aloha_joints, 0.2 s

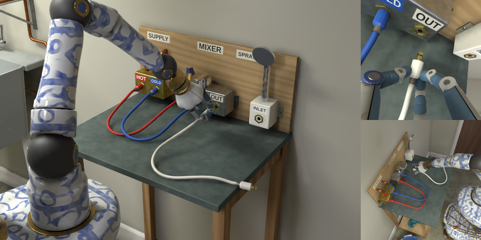R joints -38 31 -41 113 -134 -8 -123, 631 -5 76, 61 -15 -78, -9 -99 12, 8, tips 0 -25 145, 5 2 147, -5 2 147. Torso joints 474. Base. Camera -477 -827 763, 68 57 -46, 64 -77 -1
[-0.659, 0.532, -0.716, 1.967, -2.335, -0.147, -2.152, 0.05, 0.000, -0.025, 0.145, 0.005, 0.002, 0.147, -0.005, 0.002, 0.147, 0.474, 0.000, 0.000, 0.000]

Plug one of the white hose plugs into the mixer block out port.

[-0.646, 0.599, -0.713, 1.887, -2.323, -0.180, -2.128, 0.33, 0.000, 0.009, 0.124, -0.037, -0.021, 0.097, 0.037, -0.022, 0.098, 0.474, 0.000, 0.000, 0.000]
